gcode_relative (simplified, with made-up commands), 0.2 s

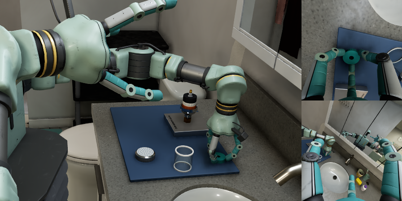R 395 -104 487, 71 70 -7, 70 -71 -1, 142, tips 0 -82 147, 71 41 147, -71 41 147. L 605 332 24, 0 0 -100, -51 -86 0, 38, tips 0 26 146, 24 -13 146, -24 -14 146. Base. Camera 441 -700 675, -4 90 -43, 99 8 6

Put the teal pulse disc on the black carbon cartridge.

T1 G91 G1 X0.3 Y0.0 Z-0.1
T2 G91 G1 X-4.9 Y11.1 Z26.8 A0.0 B0.2 C0.3 S23.4
